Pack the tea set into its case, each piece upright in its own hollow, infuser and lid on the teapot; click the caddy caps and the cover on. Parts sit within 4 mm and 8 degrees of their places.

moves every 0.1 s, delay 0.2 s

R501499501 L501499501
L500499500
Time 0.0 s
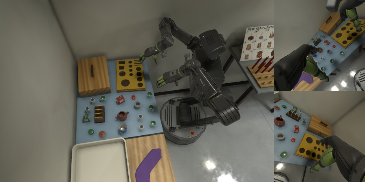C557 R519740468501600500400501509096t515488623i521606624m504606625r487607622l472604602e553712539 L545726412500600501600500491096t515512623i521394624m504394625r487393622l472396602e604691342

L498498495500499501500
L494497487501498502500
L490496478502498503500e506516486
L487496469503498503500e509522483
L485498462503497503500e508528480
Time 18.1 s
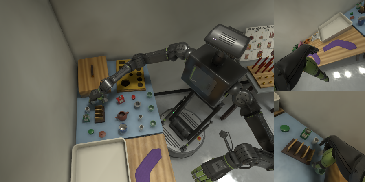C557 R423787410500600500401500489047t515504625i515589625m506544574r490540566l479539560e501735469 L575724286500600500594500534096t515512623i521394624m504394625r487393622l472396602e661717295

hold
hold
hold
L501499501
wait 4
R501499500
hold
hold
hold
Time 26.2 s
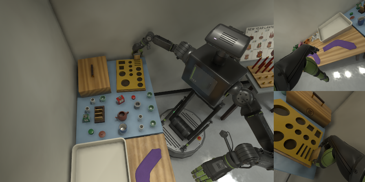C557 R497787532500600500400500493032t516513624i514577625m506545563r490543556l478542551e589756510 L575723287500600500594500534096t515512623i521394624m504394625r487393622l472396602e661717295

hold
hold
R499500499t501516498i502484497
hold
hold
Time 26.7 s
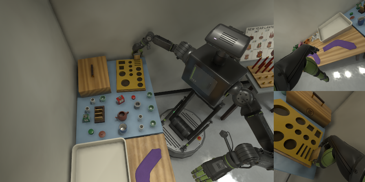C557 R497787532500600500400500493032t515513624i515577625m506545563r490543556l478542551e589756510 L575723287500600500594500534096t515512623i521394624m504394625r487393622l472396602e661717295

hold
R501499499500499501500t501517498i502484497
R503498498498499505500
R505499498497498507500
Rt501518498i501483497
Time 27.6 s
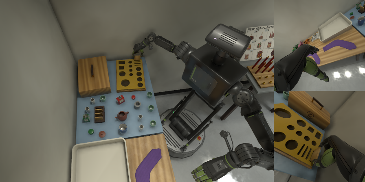C557 R498788531493600497401493491032t516513625i515577625m506545563r490543556l478542551e591758507 L576723287500600500594500534096t515512623i521394624m504394625r487393622l472396602e661717295

R501501501t501515498i502485497
hold
R502501500i501485498
R501502499t501518497i501484497
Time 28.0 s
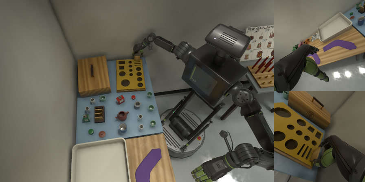C557 R498789531493600497401493491032t516513625i515577625m506545563r490543556l478542551e591758507 L575723287500600500594500534096t515512623i521394624m504394625r487393622l472396602e661717295

R499503499500500499500t501519497i502482497
R498503500500500497500t501518498i502482497
R497503500500500496500t501517498i502483497
R497504500500500496500
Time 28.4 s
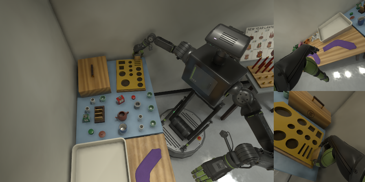C557 R498790531494600497401494491032t516514624i515577625m506545563r490543556l478542551e591758507 L576723287500600500594500534096t515512623i521394624m504394625r487393622l472396602e661717295

R497505499500500496500t501515498i502484497
R498505499501500497500
R499505500
R499505500500500500500t501517498i501483497
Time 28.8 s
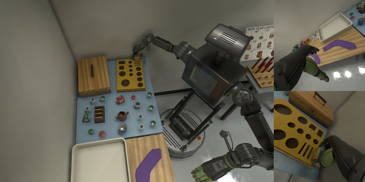C557 R497792531500600497400500491032t516513624i515577625m506545563r490543556l478542551e589757509 L575723287500600500594500534096t515512623i521394624m504394625r487393622l472396602e661717295

R500504500t501518497
R500503500
R500503499t501517498
hold
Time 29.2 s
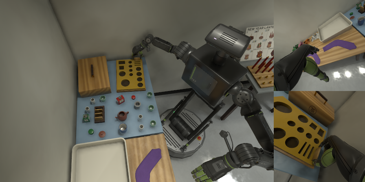C557 R497794531501600498400500491032t516513624i515577625m506545563r490543556l478542551e588757508 L575723287500600500594500534096t515512623i521394624m504394625r487393622l472396602e661717295

R500499500t500516498i502485497
hold
hold
hold
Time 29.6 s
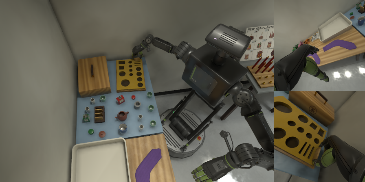C557 R497794531501600498400500491032t515513624i515577625m506545563r490543556l478542551e588758508 L576724287500600500594500534096t515512623i521394624m504394625r487393622l472396602e661717295

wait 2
R499500500t501513499i502488499
R499501500t500505500i500495500
Rt500499500i500501500
R500500499t500497500i499503500
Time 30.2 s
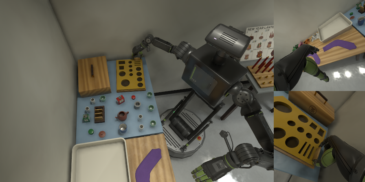C557 R497794531501600498400500491033t515513624i515577625m506545563r490543556l478542551e588758508 L576723287500600500594500534096t515512623i521394624m504394625r487393622l472396602e661717295

R500499500t500496500i500505500
R500497500t500490500i500513500m500499504r500499504l500500502
R500492500t500493500i500510500m500499507l501498505
R499486498t500496500m500499507r501497504l501497506
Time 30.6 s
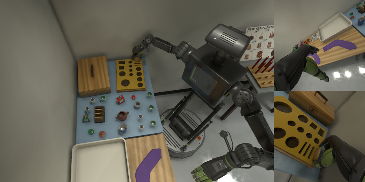C557 R497794531501600498400500491039t515509625i514581625m506545563r490543556l478542551e588758508 L575723287500600500594500534096t515512623i521394624m504394625r487393622l472396602e661717295

R496475493m500500506r500499505l500499503
R492466485t500501500i501500500m500500504r500499505l500500502
R483467469m500500503r500501503l500500502
R475473455r500500502
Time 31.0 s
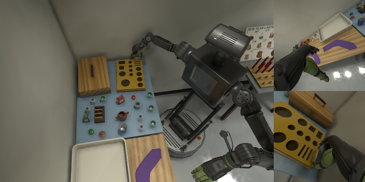C557 R496786529501600498400500491048t515503625i514590625m506543572r490540563l478540556e588756510 L576723287500600500594500534096t515512623i521394624m504394625r487393622l472396602e661717295

R471481447
R470488444r500500501l501500501
R469493443r500500501
R470495444
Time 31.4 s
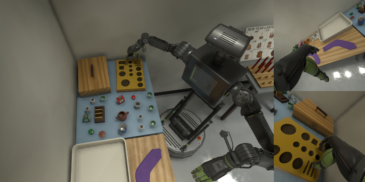C557 R486776509501600498400501491048t515504625i515590625m506543574r490540565l478540558e580756512 L575723287500600500594500534096t515512623i521394624m504394625r487393622l472396602e661717295

R470497444500499500500l500499501
R470498443
R470499444
R470499444500499501500
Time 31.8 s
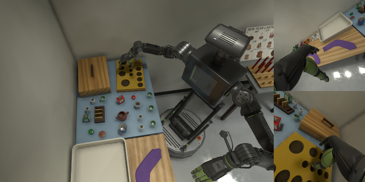C557 R473775484501600499400501490048t515504625i515590625m506543574r490540566l479539559e564758511 L575724287500600500594500534096t515512623i521394624m504394625r487393622l472396602e661717295

R470499444e454502477
R471498443
R471498443
R471499443500499501500
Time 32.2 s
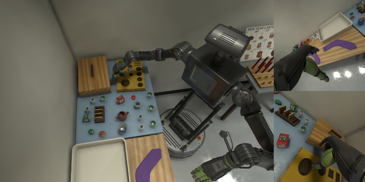C557 R460775460501600499401501490048t515504625i515590625m506543574r490540566l479539560e544758504 L575724287500600500594500534096t515512623i521394624m504394625r487393622l472396602e661717295

R471499444
R471499443
R471501443
R472502444
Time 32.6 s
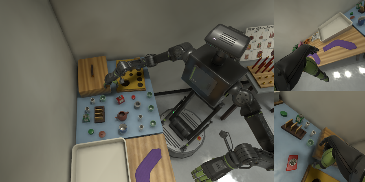C557 R447775435501600500401501489048t515504625i515590625m506543574r490540566l479539560e525757488 L575724286500600500594500534096t515512623i521394624m504394625r487393622l472396602e661717295

R472505443
R472509444500499501500
R475514449
R478519456
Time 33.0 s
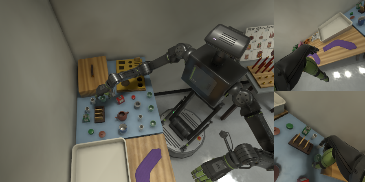C557 R435776411501600500401501489048t515504625i515590625m506543574r490540566l479539560e513754465 L575724286500600500594500534096t515512623i521394624m504394625r487393622l472396602e661717295

R485523468
R492524479499499500500
R497520490
R499514497
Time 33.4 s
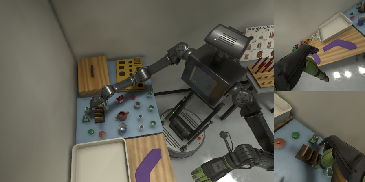C557 R426784394500600501401500488048t515504625i515590625m506543574r490540566l479539560e509748447 L575724286500600500594500534096t515512623i521394624m504394625r487393622l472396602e661717295

R500507500
hold
R501500501
hold
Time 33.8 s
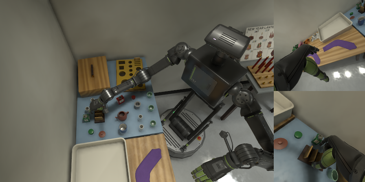C557 R425790392500600500401501488048t515504625i515590625m506543574r490540566l479539560e509748443 L575724286500600500594500534096t515512623i521394624m504394625r487393622l472396602e661717295

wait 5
R501499502
hold
hold
hold
R501502504
R501506506500499501500
R501511505
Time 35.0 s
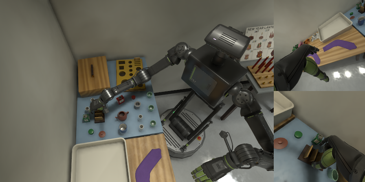C557 R426790392500600500401500488048t515504625i515590625m506543574r490540566l479539560e509749444 L575724286500600500594500534096t515512623i521394624m504394625r487393622l472396602e661717295

R501513502
R500510500
R500507501
hold
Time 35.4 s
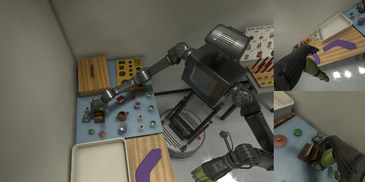C557 R426794394500600500401500487048t515504625i515590625m506543574r490540566l479539560e510750445 L575724286500600500594500534096t515512623i521394624m504394625r487393622l472396602e661717295

hold
hold
Rt500511500i500488500
hold
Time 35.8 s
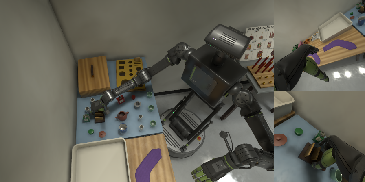C557 R426796394500600500401500487048t515504625i515590625m506543574r490540566l479539560e511750444 L575724286500600500594500534096t515512623i521394624m504394625r487393622l472396602e661717295

Rt500510500i500490500
Rt500502500
Rt500504499i500493499r500500499
Rt502518497i502480496m500500497r500500497l501501498
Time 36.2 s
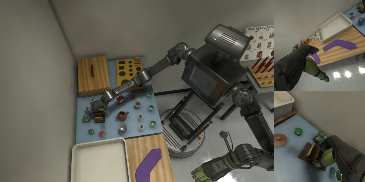C557 R426796394500600500401500487033t515513625i515579626m506543574r490540566l479539560e511750445 L575724286500600500594500534096t515512623i521394624m504394625r487393622l472396602e661717295

R501499501t503532493i504468491
Rt503535491i504467490m500500497r500500497l501500497
R501495501t503536491i504466490m500500497r500500497l500500497
R501489501499499500500t502532492i503469491m500500497r500500497
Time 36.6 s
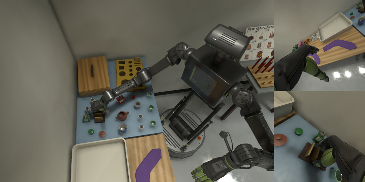C557 R426796394500600500401500487031t515514624i516576625m506543571r490540564l479540558e511750445 L575724286500600500594500534096t515512623i521394624m504394625r487393622l472396602e661717295

R501477502t502528494i502473493m500500497r500500497l500500498
R502463505t502522496i500478495m500500497r500500497l501501498
R507451512t502517498i500483497m500500497l501501498
R514447524t502513498i500487498m500500497r500501497l500501498
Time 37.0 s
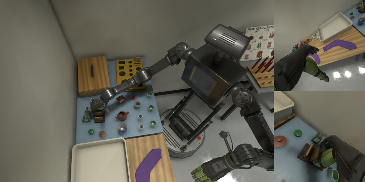C557 R426789394500600499401499486031t515514624i516577625m506543568r490540560l479539555e510750446 L575724286500600500594500534096t515512623i521394624m504394625r487393622l472396602e661717295

R521454538t501509499i500490499m500500497l500500498
R527467550500501499500t500508499i500492499m500501498l500501498
R531481558t500512499i501488499r499501499l500501499
R533492560t501517498i502483497r499502499
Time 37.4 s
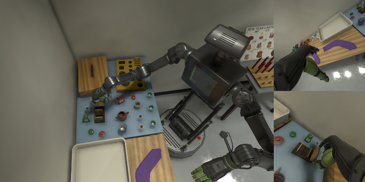C557 R433769406499600499401499486032t516513624i515577625m506544564r490541557l479541552e509750455 L575724286500600500594500534096t515512623i521394624m504394625r487393622l472396602e661717295

R534498560t501520497i502480496e525508556
R533500560501501499500i502481496
R533500561t500518498i502482497m500501499
R534500560500501499500t500517498i502484497
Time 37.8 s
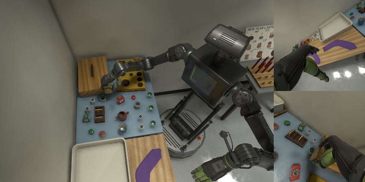C557 R446766431499600499401499487032t515513624i514577625m506544563r490542556l478542551e518755478 L575724286500600500594500534096t515512623i521394624m504394625r487393622l472396602e661717295

R534500560500501499500t500516498
R534500560t501515498i502485498
R534500561501501499500
R534500561501502499500i502486498
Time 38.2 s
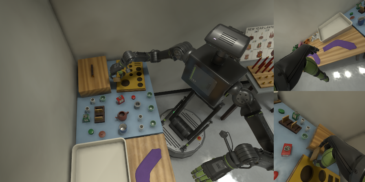C557 R460766457499600499401499489033t515513624i515577625m506545562r490543556l478542551e534756498 L575724287500600500594500534096t515512623i521394624m504394625r487393622l472396602e661717295

R534500560
R534501561
R534501561500501499500t501516498i501485497
R534500561i501484497
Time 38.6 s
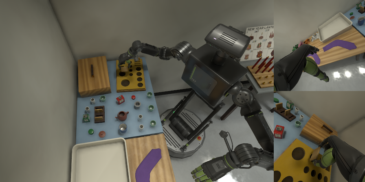C557 R474766482499600499400499490033t515513624i515577626m506545562r490543556l478542551e555758508 L575724287500600500594500534096t515512623i521394624m504394625r487393622l472396602e661717295

R534502560
R533507559501501500500
R530517554
R524530544e526505490
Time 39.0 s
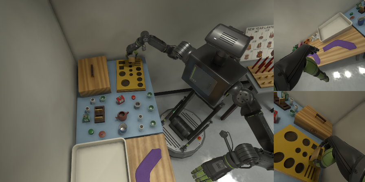C557 R488767508500600499400500491033t515513624i515577625m506545562r490543556l478542551e573758510 L575724287500600500594500534096t515512623i521394624m504394625r487393622l472396602e661717295

R517537530500501499500
R509537515
R503530506t500515498i502485497
R500520501501500500500
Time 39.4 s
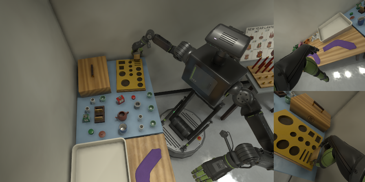C557 R497779525500600499400500492033t515513624i515577625m506545562r490543556l478542551e584760507 L576723287500600500594500534096t515512623i521394624m504394625r487393622l472396602e661717295

R500510500
R500504500t501518498i502484498
Rt501520497i502482497
hold
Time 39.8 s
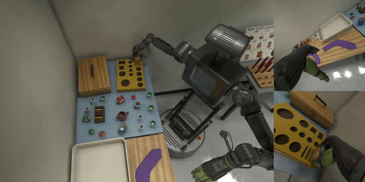C557 R498787526500600500400500492033t514513624i515577625m506545562r490543556l478542551e587762504 L575724287500600500594500534096t515512623i521394624m504394625r487393622l472396602e661717295

Rt502518497
Rt502517498i502482497
hold
Rt501516498i501484497
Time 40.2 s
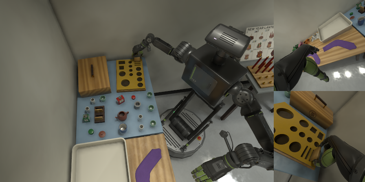C557 R498787526500600500400500492032t514514624i515577625m506545562r490543556l478542551e587762503 L575723287500600500594500534096t515512623i521394624m504394625r487393622l472396602e661717295

hold
Rt501515498
hold
Ri502485497
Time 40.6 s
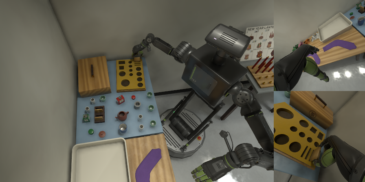C557 R498787526500600500400500492033t515513624i515577625m506545562r490543556l478542551e587762504 L575724287500600500594500534096t515512623i521394624m504394625r487393622l472396602e661717295

hold
R500500499
Rt501517498i501484498
R499499499t502519497i502482497
Rt501520497
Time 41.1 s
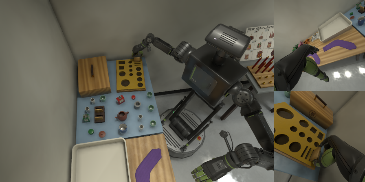C557 R498787526500600500400500492033t515513624i515577625m506545562r490543556l478542551e587762503 L575724287500600500594500534096t515512623i521394624m504394625r487393622l472396602e661717295

Rt501518498
R500500500500500501500t501516498i501484497
R503499501499500505500t501515498
R505499502498500508500i501485497
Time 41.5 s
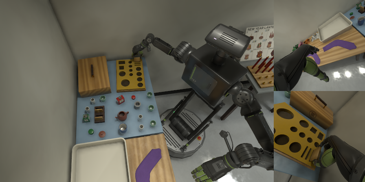C557 R497787526500600500400500492033t515514624i516577626m506545562r490543556l478542551e587762503 L575724287500600500594500534096t515512623i521394624m504394625r487393622l472396602e661717295

R504501501
R501502500499500502500
R499502500
R499502500t502517498i502484497
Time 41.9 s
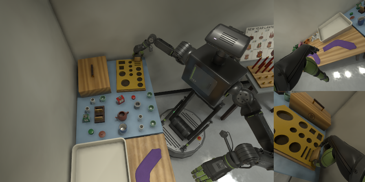C557 R498787526492600498401492492033t515513624i515577625m506545562r490543556l478542551e589763500 L576724287500600500594500534096t515512623i521394624m504394625r487393622l472396602e661717295

R500502500
hold
R501501500
R501502500t501518498i502483497
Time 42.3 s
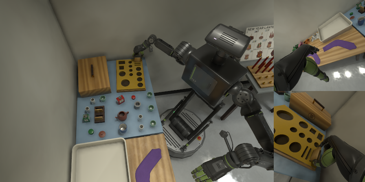C557 R498788526492600497401492492033t515513624i515577625m506545562r490543556l478542551e590764500 L575723287500600500594500534096t515512623i521394624m504394625r487393622l472396602e661717295

R501503500
R500500500
Ri501482497
R500500500
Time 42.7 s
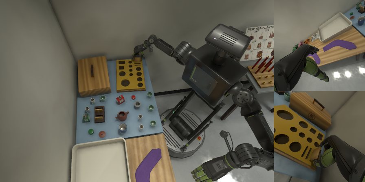C557 R499789526491600498401491492032t515514624i516577625m506545562r490543556l478542551e590764500 L576724287500600500594500534096t515512623i521394624m504394625r487393622l472396602e661717295

hold
hold
hold
R500499500
